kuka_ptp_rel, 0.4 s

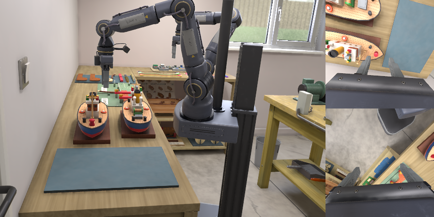R joints -9 -23 -28 108 -29 86 8, 227 -421 324, 0 1 -100, 43 90 1, 110. L joints -15 16 -27 91 -13 71 20, 445 326 274, 0 0 -100, -45 89 0, 48. Torso joints 553. Base. Camera 4 1571 563, 15 -95 -28, -98 -17 6

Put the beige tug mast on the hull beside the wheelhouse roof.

L: PTP_REL {A1 2.92, A2 -12.04, A3 -4.08, A4 11.14, A5 -4.94, A6 -2.90, A7 2.31}
L: GRIP(110.0)
